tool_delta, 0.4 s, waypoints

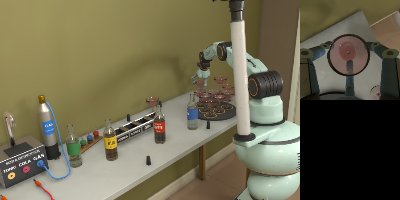R 332 696 2112, -5 90 44, 96 16 -21, 64, tips 0 -49 146, 39 22 147, -24 13 147. Base. Camera 776, -2 35 94, 100 6 0

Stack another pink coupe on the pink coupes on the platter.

R510493449500500500485t500504501i496498500m506496499 B500500500
